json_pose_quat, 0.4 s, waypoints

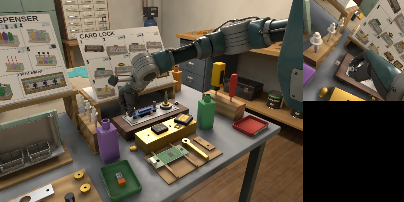R 566 206 907, -1 1 -100, 100 8 -1, 11, tips 15 32 124, 24 58 125, 7 59 126, -10 43 56, -22 42 51. Camera -84 472 1288, 78 -44 -44, -50 -87 -1
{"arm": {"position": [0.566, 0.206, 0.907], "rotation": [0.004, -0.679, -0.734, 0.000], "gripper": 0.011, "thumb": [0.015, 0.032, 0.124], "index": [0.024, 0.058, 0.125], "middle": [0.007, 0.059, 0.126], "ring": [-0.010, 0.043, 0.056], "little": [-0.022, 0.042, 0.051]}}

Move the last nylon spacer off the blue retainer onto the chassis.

{"arm": {"position": [0.552, 0.223, 0.861], "rotation": [0.003, -0.680, -0.734, 0.000], "gripper": 0.000, "thumb": [0.016, 0.044, 0.120], "index": [0.022, 0.052, 0.123], "middle": [0.006, 0.054, 0.124], "ring": [-0.011, 0.043, 0.056]}}
